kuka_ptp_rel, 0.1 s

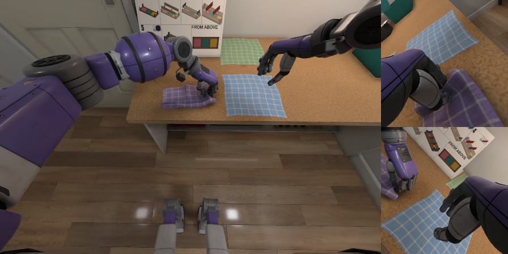R joints 101 73 -64 123 69 -65 32, 499 -242 164, 1 1 -100, 95 33 2, 32, tips 15 24 124, 21 70 125, 4 71 125, -13 71 122. L joints 103 16 -86 68 99 -52 -43, 558 -68 14, 0 -1 -100, -8 100 -1, 5, tips 15 -40 122, 21 -60 124, 4 -61 125, -12 -56 122. Torso joints 364. Base. Head 0 62. Camera 170 0 443, 47 0 -88, 0 -100 0

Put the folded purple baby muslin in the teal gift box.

R: PTP_REL {A1 -0.01, A2 0.06, A3 0.01, A4 0.03, A5 0.02, A6 0.03, A7 -0.01}
R: GRIP(31.9)
L: PTP_REL {A1 0.60, A2 0.28, A3 0.32, A4 0.49, A5 0.10, A6 -0.63, A7 0.45}
L: GRIP(0.0)
